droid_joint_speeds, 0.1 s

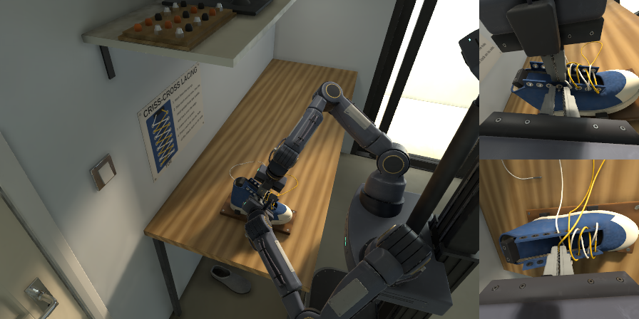R joints 7 56 50 99 -84 67 172, 521 -28 143, 36 -2 -93, -93 7 -36, 3. L joints 51 102 92 100 -80 52 -75, 525 8 136, 22 -88 -42, -82 6 -56, 13. Torso joints 535. Base. Camera 363 818 1047, 21 -73 -65, -96 -28 0

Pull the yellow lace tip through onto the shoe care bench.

[0.00, 0.00, 0.00, 0.00, 0.00, 0.00, 0.00, 0.97, 0.00, 0.00, 0.00, 0.00, 0.00, 0.00, 0.00, 0.89, 0.000, 0.000, 0.000, 0.00]
